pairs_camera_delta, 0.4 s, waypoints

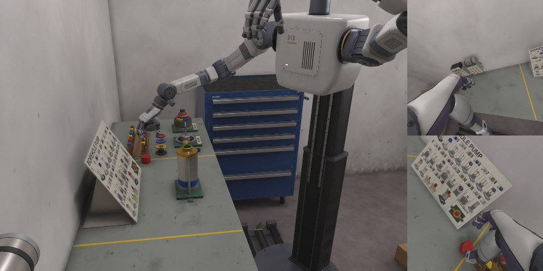R -254 0 1628, 2 92 38, -88 20 -43, 61, tips 15 9 125, 24 85 125, 7 85 125, -10 40 66, -21 39 59. L 148 -254 838, 1 92 39, 79 -24 56, 96, tips 15 12 123, 21 -106 124, 4 -106 125, -13 -107 122, -28 -104 102. Base. Camera 1589, -1 -92 -39

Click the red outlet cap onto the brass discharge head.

R: position x=-29 y=+39 z=+54 rotation rx=+0.7 ry=+26.6 rz=+11.5 grip=+1 thumb thumb_x=+0 thumb_y=+0 thumb_z=+0 index index_x=+0 index_y=+0 index_z=+0 middle middle_x=+0 middle_y=+0 middle_z=+0 ring ring_x=+0 ring_y=+0 ring_z=+0 little little_x=+0 little_y=+0 little_z=+0 | L: position x=+0 y=+0 z=+0 | base forward=+0 left=+0 turn_left=+0.0
